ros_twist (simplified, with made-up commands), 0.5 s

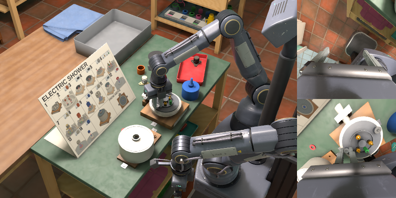R 423 42 86, 1 0 -100, -53 -85 0, 17. L 130 370 113, 0 0 -100, 42 -91 0, 110. Base. Camera -177 1031 1277, 39 -59 -71, -84 -55 0

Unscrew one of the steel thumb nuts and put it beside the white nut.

right_twist: {linear: {x: 0.001, y: 0.000, z: 0.001}, angular: {x: -0.01, y: 0.00, z: 2.23}}
right_gripper: {position: 0.000}
left_twist: {linear: {x: 0.000, y: 0.000, z: 0.000}, angular: {x: 0.00, y: 0.00, z: 0.00}}
left_gripper: {position: 0.110}
cmd_vel: {linear: {x: 0.000, y: 0.000}, angular: {z: 0.000}}
